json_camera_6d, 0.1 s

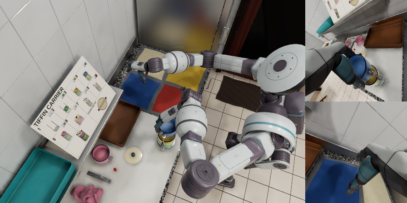R -110 -180 1694, -10 44 89, -76 -61 21, 119, tips 21 -14 152, 30 130 154, 6 130 155. L 88 133 1410, 3 58 81, 93 -31 19, 103, tips 22 3 154, 30 -121 155, 6 -120 155. Base. Camera 1519, 0 -51 -86
{"right": {"position": [-0.110, -0.180, 1.694], "rotation": [-0.639, 0.659, -0.396, -0.762, -0.612, 0.210], "gripper": 0.119, "thumb": [0.021, -0.014, 0.152], "index": [0.030, 0.130, 0.154], "middle": [0.006, 0.130, 0.155]}, "left": {"position": [0.088, 0.133, 1.410], "rotation": [-0.361, -0.750, 0.554, 0.932, -0.310, 0.188], "gripper": 0.103, "thumb": [0.022, 0.003, 0.154], "index": [0.030, -0.121, 0.155], "middle": [0.006, -0.120, 0.155]}, "base": [0.000, 0.000, 0.000]}

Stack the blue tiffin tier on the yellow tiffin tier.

{"right": {"position": [-0.110, -0.180, 1.693], "rotation": [-0.639, 0.659, -0.397, -0.762, -0.613, 0.209], "gripper": 0.119, "thumb": [0.021, -0.014, 0.152], "index": [0.030, 0.130, 0.154], "middle": [0.006, 0.130, 0.155]}, "left": {"position": [0.089, 0.136, 1.414], "rotation": [-0.361, -0.751, 0.553, 0.932, -0.309, 0.188], "gripper": 0.088, "thumb": [0.023, -0.022, 0.155], "index": [0.029, -0.103, 0.158], "middle": [0.006, -0.115, 0.155]}, "base": [0.000, 0.000, 0.000]}
